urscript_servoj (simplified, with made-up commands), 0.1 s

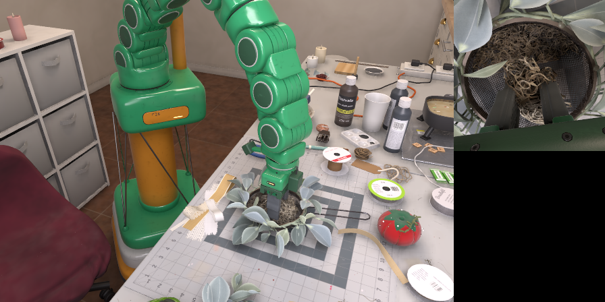R joints -24 18 8 20 -13 16 -19, 703 178 33, -1 0 -100, -62 79 1, 28. Camera 1247 -147 595, -79 29 -54, 35 93 -1
servoj([-0.4143, 0.3098, 0.1442, 0.3414, -0.2279, 0.2845, -0.3298])
rq_move(180)

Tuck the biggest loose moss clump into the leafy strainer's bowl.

servoj([-0.4115, 0.3134, 0.1405, 0.3441, -0.2293, 0.2757, -0.3242])
rq_move(181)
